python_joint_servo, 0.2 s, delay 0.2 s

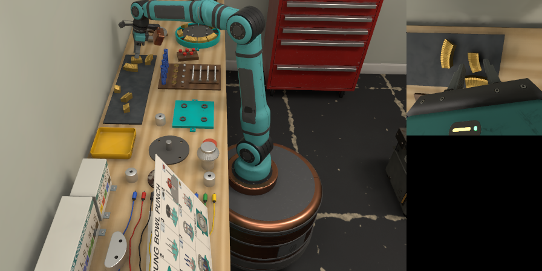R joints 19 5 98 10 68 128, 718 -182 59, 19 11 -98, 50 -86 0, 41. Camera -96 1352 1061, 22 -71 -67, -95 -30 1
arm.servo_j([0.324, 0.095, 1.717, 0.178, 1.179, 2.235])
arm.gripper.move(0.041)

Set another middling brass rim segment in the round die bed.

arm.servo_j([0.325, 0.098, 1.731, 0.186, 1.164, 2.256])
